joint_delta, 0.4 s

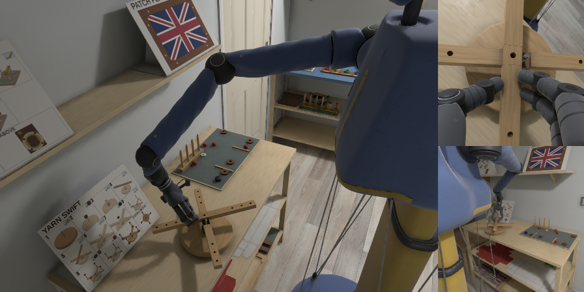R joints 84 -8 -124 60 -73 37 36, 689 150 110, -49 -6 -87, -45 87 20, 20, tips 0 -22 175, 15 18 177, -15 24 178. Torso joints 937. Base. Camera 282 994 1112, 25 -78 -58, -96 -28 -4

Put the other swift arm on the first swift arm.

R501515513522509479521485t500522490i500489496m500473488
